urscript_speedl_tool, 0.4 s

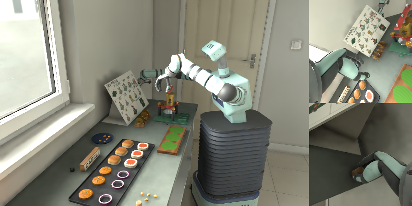R -147 703 1984, 0 100 0, -87 0 -49, 14, tips 12 23 104, 19 50 106, 4 51 105. L 54 441 1347, 0 100 0, 81 1 -58, 29, tips 13 -18 105, 18 -60 106, 3 -61 105. Base. Camera 1531, 0 36 93, 100 -1 0

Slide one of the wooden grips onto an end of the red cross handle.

speedl(in_tool([0.040, -0.006, -0.187, 0.00, 0.00, 0.00]), a=5) # right
rq_move(255) # right
set_thumb([0.002, 0.003, 0.000]) # right
set_index([0.001, -0.006, -0.003]) # right
set_middle([-0.001, -0.003, -0.002]) # right
speedl(in_tool([0.000, 0.000, 0.000, 0.00, 0.00, 0.00]), a=5) # left
rq_move(162) # left
set_thumb([0.000, 0.000, 0.000]) # left
set_index([0.000, 0.000, 0.000]) # left
set_middle([0.000, 0.000, 0.000]) # left
set_base([0.000, 0.000, 0.000])
